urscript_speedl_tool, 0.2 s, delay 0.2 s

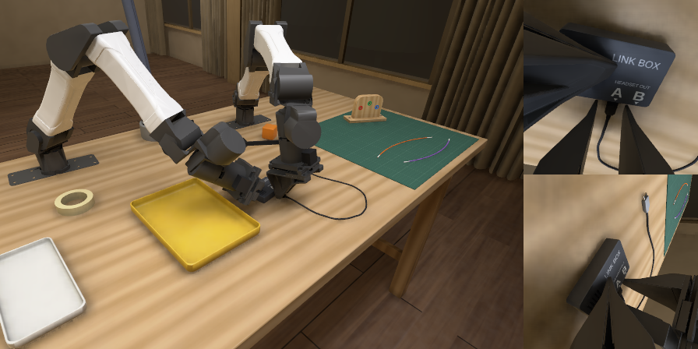R 13 414 653, 77 54 33, 43 -83 36, 0. L 65 422 635, 18 98 -11, 60 -2 80, 28. Camera 441, 2 51 86, 100 -4 0

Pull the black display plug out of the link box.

speedl(in_tool([0.000, 0.000, 0.000, 0.00, 0.00, 0.00]), a=5) # right
rq_move(255) # right
speedl(in_tool([0.000, -0.002, 0.002, 0.01, 0.01, -0.01]), a=5) # left
rq_move(160) # left
